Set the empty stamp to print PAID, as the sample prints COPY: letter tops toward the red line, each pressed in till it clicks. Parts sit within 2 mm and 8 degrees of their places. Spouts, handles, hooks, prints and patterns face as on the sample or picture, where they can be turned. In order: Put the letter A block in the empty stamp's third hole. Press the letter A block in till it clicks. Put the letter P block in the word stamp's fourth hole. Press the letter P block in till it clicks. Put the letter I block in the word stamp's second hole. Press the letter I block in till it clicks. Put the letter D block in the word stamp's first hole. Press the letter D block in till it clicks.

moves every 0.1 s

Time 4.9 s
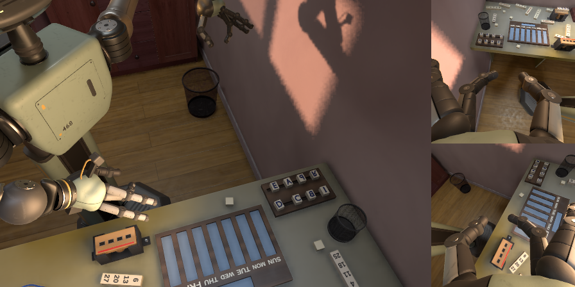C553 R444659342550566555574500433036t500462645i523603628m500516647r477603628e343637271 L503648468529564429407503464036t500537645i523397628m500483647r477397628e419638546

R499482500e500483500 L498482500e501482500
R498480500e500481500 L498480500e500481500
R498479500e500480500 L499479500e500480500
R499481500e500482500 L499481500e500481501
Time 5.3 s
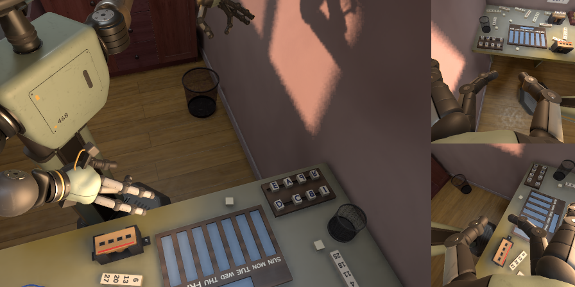C553 R444651342550566555574500433036t500462645i523603628m500516647r477603628e343629271 L503639468529564429407503464036t500537645i523397628m500483647r477397628e419629546

R499484500e500483500 L498484500e500484500
R499483500e500482500 L499482500e500482500
R499480500e500481500 L499480500e500480501
R498480500e500481500 L498480501e500481500
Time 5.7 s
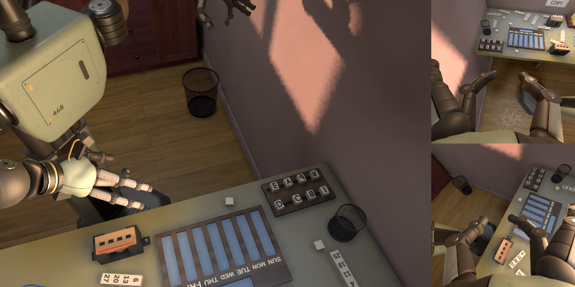C553 R444643342551566555574500433036t500462645i523603628m500516647r477603628e343621270 L503632468529564429407503464036t500537645i523397628m500483647r477397628e419621546

R498479500e500480500 L498480500e500481500
R498480500e500481500 L499480500e500481500
R499482500e500483500 L499482500e501482501
R499483500e501483500 L499482500e501483500
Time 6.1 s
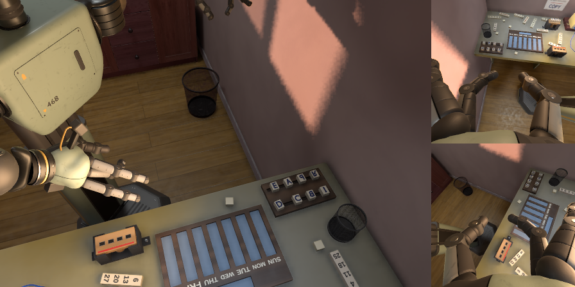C553 R444635342551566555574500433036t500462645i523603628m500516647r477603628e343613271 L503624468529564429407503464036t500537645i523397628m500483647r477397628e419613546

R499482500e500482500 L498481500e500482500
R498483500e500483500 L498483500e500483500
R498480501e500480500 L498480500e500480500
R499478501e500479499 L499478500e501478500
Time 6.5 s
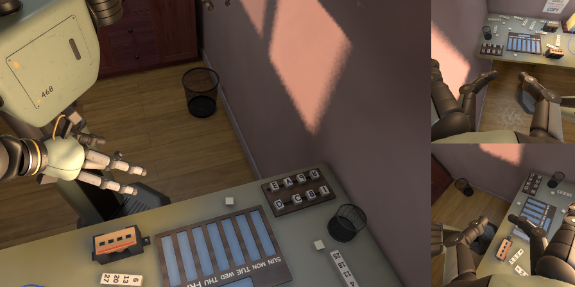C553 R444627342551566555574500433036t500462645i523603628m500516647r477603628e343605270 L503616468529564429407503464036t500537645i523397628m500483647r477397628e419605546

R499480500e500480500 L499480500e500480500
R498483500e500484500 L498483500e500484500
R498484500e500485500 L498484500e500485500
R499485500e500484500 L499484500e500484500
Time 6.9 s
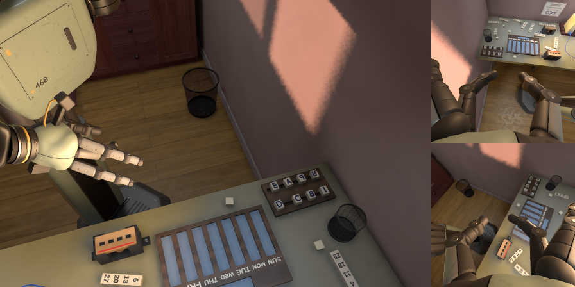C553 R444619343550566555574500433036t500462645i523603628m500516647r477603628e343597271 L503608468529564429407503464036t500537645i523397628m500483647r477397628e419598546

R499487500e499485500 L499487500e499485501
R498492500e499489500 L498492501e498489500
hold
hold
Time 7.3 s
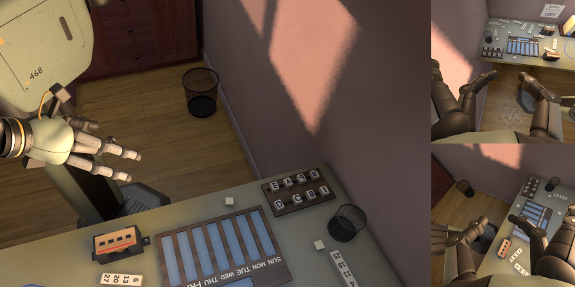C553 R444616342550566555574500433036t500462645i523603628m500516647r477603628e342592271 L503604468529564429407503464036t500537645i523397628m500483647r477397628e418593546

hold
hold
hold
L502499494499500497500
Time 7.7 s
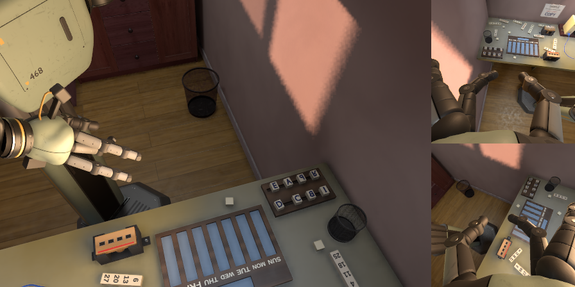C553 R444616342550566555574500433036t500462645i523603628m500516647r477603628e342592271 L503604468530564429407503464036t500537645i523397628m500483647r477397628e419593546

L507501487499501494500
L514503477498502490500
L521504468496502486500
L526505461494500483500
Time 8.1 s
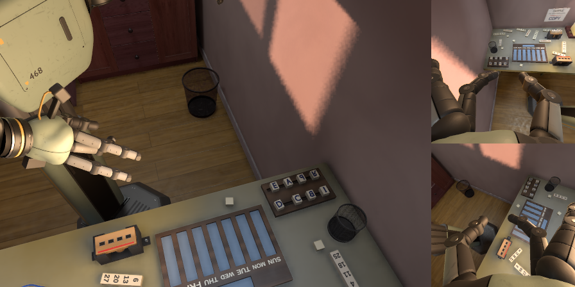C553 R444616342550566555574500433036t500462645i523603628m500516647r477603628e342592271 L511606457538555425408518466036t500537645i523397628m500483647r477397628e422596546

L528506458492499483500
L528507456490497483500
L529507456489496485500
L529508456489494486500
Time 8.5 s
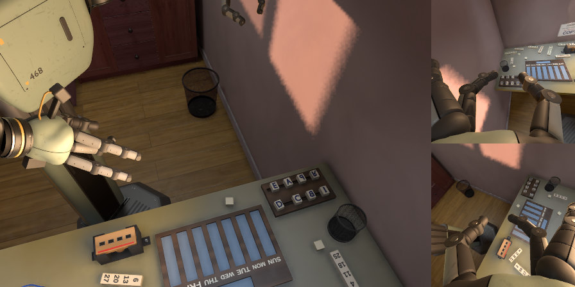C553 R444616342551566555574500433036t500462645i523603628m500516647r477603628e342592271 L524609437551534421415533459036t500537645i523397628m500483647r477397628e430599545

Re500500500 L529510456488492488500e538503492
L529513456488490490500
L528516457488489492500
L527521458487487494500
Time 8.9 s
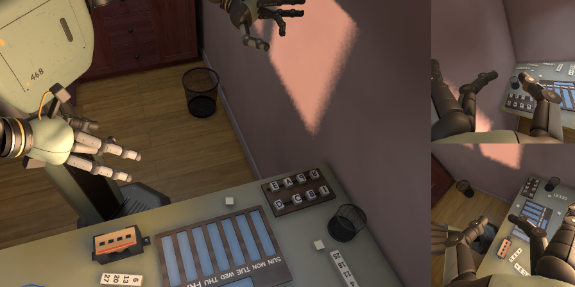C553 R444616342551566555574500433036t500462645i523603628m500516647r477603628e342592271 L538615418565512425427535442036t500537645i523397628m500483647r477397628e449599540

L527526460487486496500
L525531462488485498500
L523535463489484500500e571515441
L520540466490482502500
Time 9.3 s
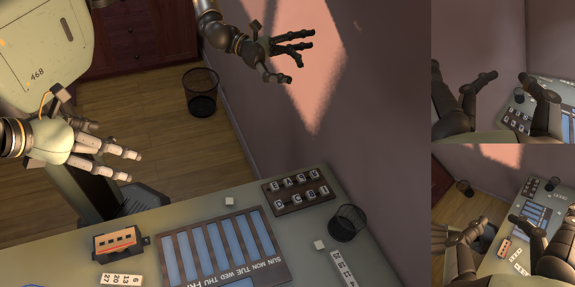C553 R444616342551566555574500433036t500462645i523603628m500516647r477603628e342592271 L549628402580499440442524422036t500537645i523397628m500483647r477397628e478602521

L517543470491481503500
L513547474491481505500
L511548477491480507500e527544425
L509550481492480509500e514548429
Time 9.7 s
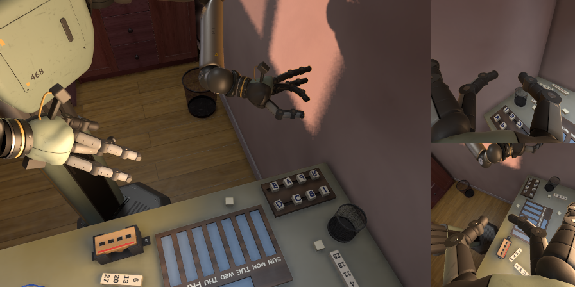C553 R444616342550566555574500433036t500462645i523603628m500516647r477603628e342592271 L556648391594501465465509407036t500537645i523397628m500483647r477397628e495618491

L506551484493480510500e499556438
L504553489495479512500e486561446
L502554493495479514500e476560448
L501555496496479515500e474550451
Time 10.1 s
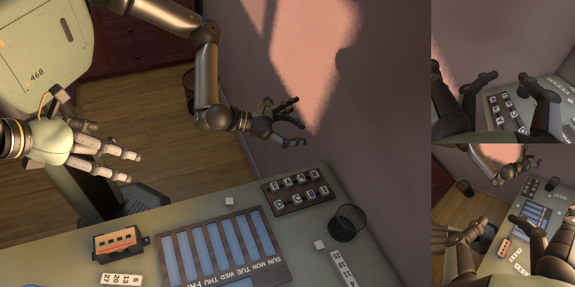C553 R444616342551566555574500433036t500462645i523603628m500516647r477603628e342592271 L558671387598517493493498400036t500537645i523397628m500483647r477397628e490642467

L500556498497479516500
L500554499497479517500
L500552500498480518500
L500552500499481519500e478516462
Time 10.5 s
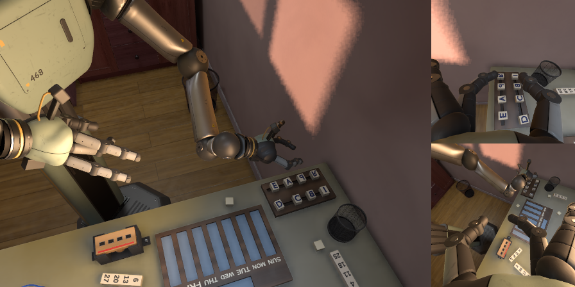C553 R443616342551566555574500433036t500462645i523603628m500516647r477603628e342592271 L559696386589541521524497403036t500537645i523397628m500483647r477397628e480655447

L500550500499483517500e478512464
L499548501499488513500
L498544502499494508500
L498533503
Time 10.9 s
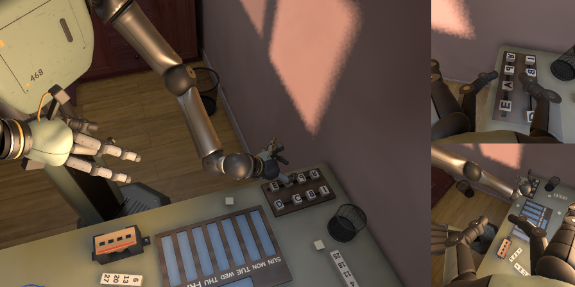C553 R443616342551566555574500433036t500462645i523603628m500516647r477603628e342592271 L559714386577555533539501408036t500537645i523397628m500483647r477397628e471660434

L499519502
L500508502
hold
hold
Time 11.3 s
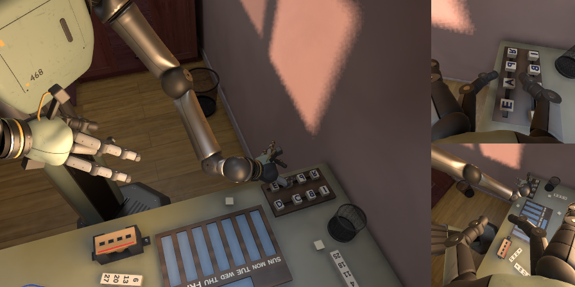C553 R443616342551566555574500433036t500462645i523603628m500516647r477603628e342592271 L559720387577555533539501408036t500537645i523397628m500483647r477397628e468662433

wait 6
L500498502
hold
hold
L500499502
hold
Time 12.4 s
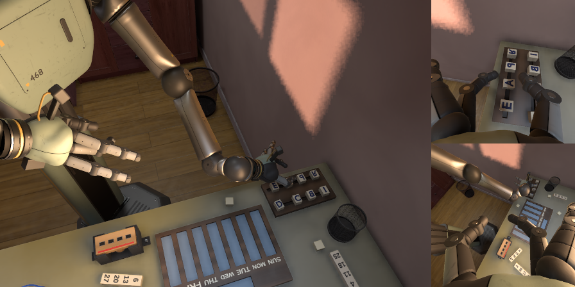C553 R443616342551566555574500433036t500462645i523603628m500516647r477603628e342592271 L559720387577555533539501408036t500537645i523397628m500483647r477397628e468662433

hold
L499502501
L499507501
L500513500
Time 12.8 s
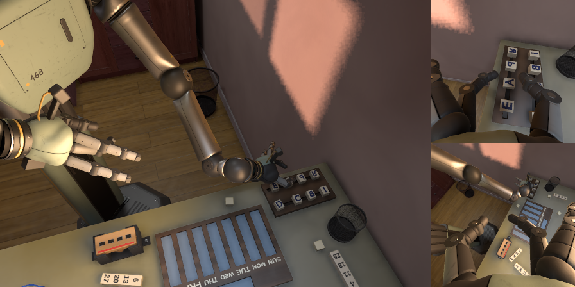C553 R443616342551566555574500433036t500462645i523603628m500516647r477603628e342592271 L559721387576555533539501408036t500537645i523397628m500483647r477397628e468662432

L501518498
L501520498
L501519498500501501500
L500514500
